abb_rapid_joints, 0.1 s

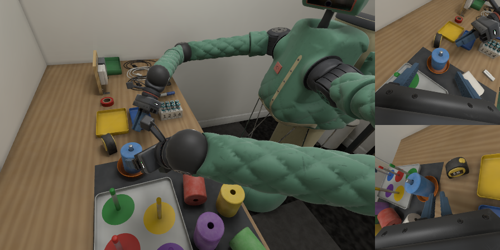R joints 77 15 -76 93 -120 58 51, 846 243 98, 42 58 -69, 54 -77 -32, 13. L joints -47 111 42 103 -49 39 -46, 808 431 165, 45 -58 -68, -82 -57 -6, 90. Torso joints 520. Camera 773 788 592, -16 -73 -66, -99 15 8
T_ROB_R: MoveAbsJ [77.4,15.2,-76.1,93.5,-120.2,57.9,51.4], vmax, fine, tool0;
T_ROB_R: g_MoveTo 13.4;
T_ROB_L: MoveAbsJ [-47.2,110.9,41.9,103.4,-49.1,38.9,-45.9], vmax, fine, tool0;
T_ROB_L: g_MoveTo 90.0;
Set_torso [519.7];

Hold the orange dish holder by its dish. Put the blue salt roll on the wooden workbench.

T_ROB_R: MoveAbsJ [77.4,15.3,-76.0,93.6,-120.2,58.0,51.5], vmax, fine, tool0;
T_ROB_L: MoveAbsJ [-50.2,114.6,41.9,100.4,-42.4,40.8,-51.7], vmax, fine, tool0;
